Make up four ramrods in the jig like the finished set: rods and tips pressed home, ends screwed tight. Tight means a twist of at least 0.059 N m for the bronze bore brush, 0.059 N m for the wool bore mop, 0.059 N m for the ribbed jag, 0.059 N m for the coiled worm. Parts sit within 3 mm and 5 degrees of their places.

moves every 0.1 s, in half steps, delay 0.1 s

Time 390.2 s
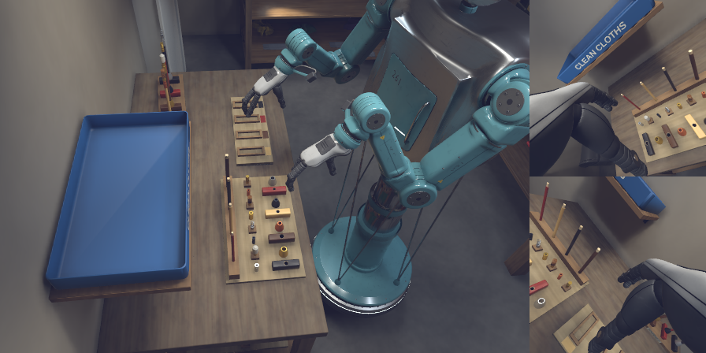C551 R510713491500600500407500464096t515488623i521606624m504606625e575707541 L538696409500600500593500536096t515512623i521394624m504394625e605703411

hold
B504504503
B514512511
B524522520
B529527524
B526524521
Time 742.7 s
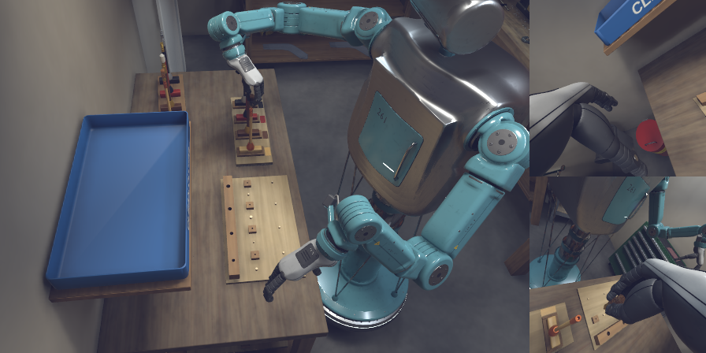C551 R499704494500600499569500428004t515538624i524556625m506558625e529673555 L524703344501600500590500543096t515512623i521394624m504394625e598705357

R499502533503480499500
R500500518
R500500504500496500500
R500500500
hold
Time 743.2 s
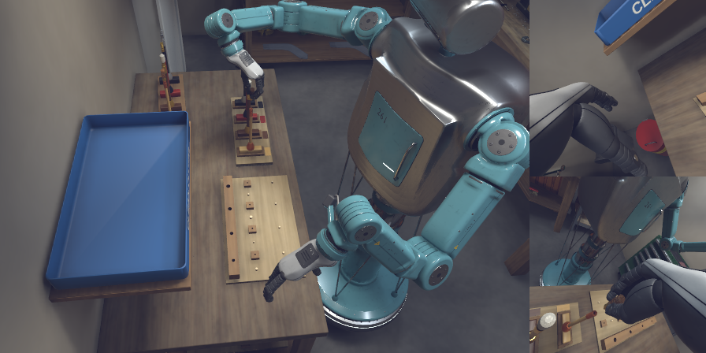C551 R499705500500600500578500437004t515538624i524556625m506558625e530672556 L524704344501600500590500543096t515512623i521394624m504394625e598705357

R500502500
R496514503495500493500
R493528505491500487500
R496532504492500489500e501506498
R499528502
R500518500
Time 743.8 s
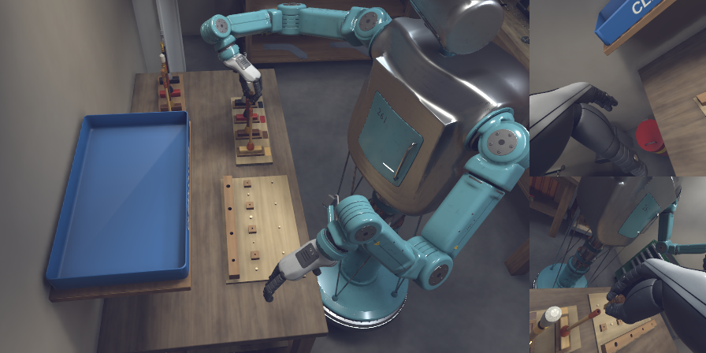C551 R498709501507600495578492438004t515538624i524556625m506558625e530674555 L524704344501600500590500543096t515512623i521394624m504394625e598705357

R500514500
R500508500
R500506500
R500506500
R500506500
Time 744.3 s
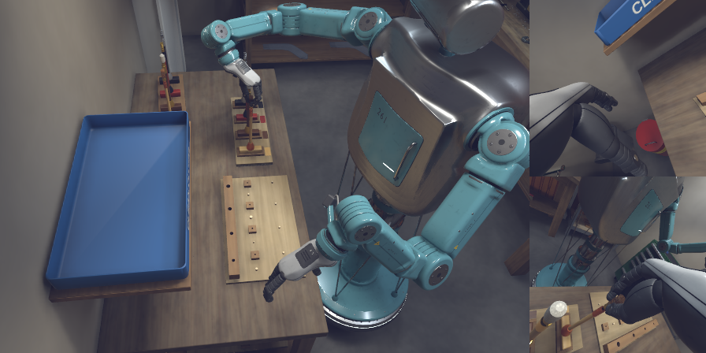C551 R498713501507600495578492438004t515538624i524556625m506558625e530674555 L524704344501600500590500543096t515512623i521394624m504394625e598705357

R499506502
R499504502
R500502500
hold
hold
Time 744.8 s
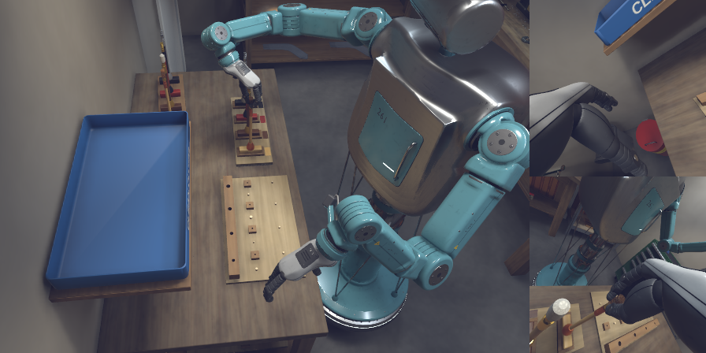C551 R498714501507600495578492438004t515538624i524556625m506558625e530675555 L524704344501600500590500543096t515512623i521394624m504394625e598705357

R500502500
hold
R500504500
R500504500500504500500
R500504500500526500500
R501504503500550500500t502513496i498493498
R503504504500576500500
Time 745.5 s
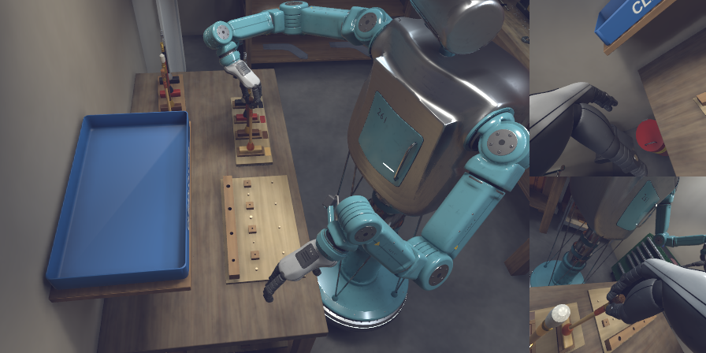C551 R498714500506600494569492428004t515538624i524556625m506558625e532674557 L524704344501600500590500543096t515512623i521394624m504394625e598705357

R504504502500592500500
R502504501500600500500
R503504499500600500500
R503504499500594500500e547374522
R501506503500588500500
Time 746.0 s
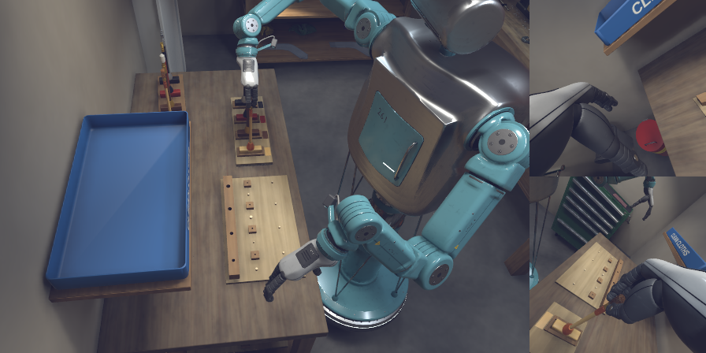C551 R499714501500600493493493401004t515538624i524556625m506558625e547650573 L524703344501600500590500543096t515512623i521394624m504394625e598705357

R501504503497574501500
R502504501497552501500
R502504501498536499500e471394441
R503504499498530499500
R503504495500522500500e450402399
